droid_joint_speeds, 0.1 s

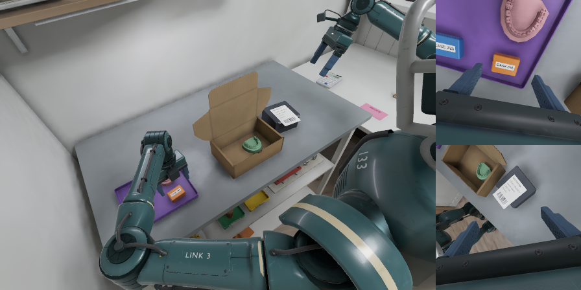R joints 88 62 -64 89 107 -95 -21, 494 -303 279, 13 41 -90, 80 -58 -15, 110. L joints 78 55 -85 89 84 -86 40, 498 323 71, 0 0 -100, 10 -99 0, 88. Torso joints 426. Base. Camera 43 389 717, 59 -32 -74, -55 -83 -7

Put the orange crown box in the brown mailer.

[0.00, 0.00, 0.00, 0.01, 0.00, 0.00, 0.00, 0.00, -0.08, 0.02, -0.02, -0.02, -0.04, 0.09, -0.02, 0.20, 0.000, 0.000, 0.000, 0.00]
